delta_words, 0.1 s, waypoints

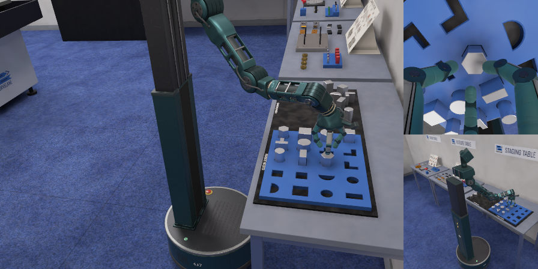R 397 793 1160, 0 100 0, -97 0 -25, 42, tips 0 -30 153, 25 14 153, -26 15 152. Base. Camera 1708, -5 51 86, 100 10 0

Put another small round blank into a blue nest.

R right 2 up 8 away 98 tipaway 0 open 6t500498500i503502500m497502501 B500500500
